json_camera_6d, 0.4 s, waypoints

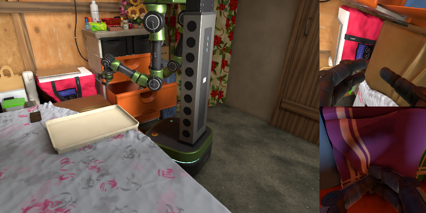R -144 -7 2067, 24 92 29, 82 -36 45, 0, tips 0 -2 143, 12 2 146, -12 0 145. L -434 -196 1649, -55 20 81, 45 89 9, 20, tips 0 19 146, 12 -18 146, -12 -18 146. Base. Camera 1192, 0 -91 -41
{"right": {"position": [-0.144, -0.007, 2.067], "rotation": [-0.518, -0.132, 0.845, 0.820, -0.356, 0.447], "gripper": 0.000, "thumb": [0.000, -0.002, 0.143], "index": [0.012, 0.002, 0.146], "middle": [-0.012, 0.000, 0.145]}, "left": {"position": [-0.434, -0.196, 1.649], "rotation": [0.702, -0.416, 0.578, 0.451, 0.888, 0.090], "gripper": 0.020, "thumb": [0.000, 0.019, 0.146], "index": [0.012, -0.018, 0.146], "middle": [-0.012, -0.018, 0.146]}, "base": [0.000, 0.000, 0.000]}

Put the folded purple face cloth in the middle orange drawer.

{"right": {"position": [-0.151, -0.006, 2.064], "rotation": [-0.518, -0.131, 0.846, 0.822, -0.351, 0.449], "gripper": 0.000, "thumb": [0.000, 0.021, 0.128], "index": [0.012, -0.020, 0.134], "middle": [-0.012, -0.019, 0.133]}, "left": {"position": [-0.434, -0.196, 1.649], "rotation": [0.700, -0.425, 0.574, 0.460, 0.883, 0.092], "gripper": 0.021, "thumb": [0.000, 0.019, 0.146], "index": [0.012, -0.018, 0.146], "middle": [-0.012, -0.018, 0.146]}, "base": [0.000, 0.000, -0.001]}
